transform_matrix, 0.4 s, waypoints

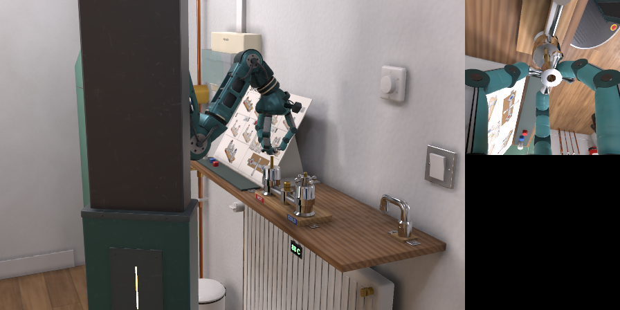R 269 -267 1105, 0 0 -100, -27 96 0, 39, tips 0 -27 152, 25 15 152, -23 14 152. Base. Camera -1248 -334 1458, 96 11 -24, 12 -99 0
matrix: -0.964 -0.266 0.001 0.269 -0.266 0.964 -0.001 -0.267 -0.001 -0.002 -1.000 1.105; gripper: 0.039; thumb: 0.000 -0.027 0.152; index: 0.025 0.015 0.152; middle: -0.023 0.014 0.152
base: 0.000 0.000 0.000

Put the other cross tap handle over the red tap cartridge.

matrix: -0.964 -0.264 0.001 0.271 -0.264 0.964 0.002 -0.269 -0.001 0.001 -1.000 1.103; gripper: 0.025; thumb: 0.000 -0.001 0.139; index: -0.008 -0.005 0.132; middle: 0.008 -0.002 0.133
base: 0.000 0.000 0.001
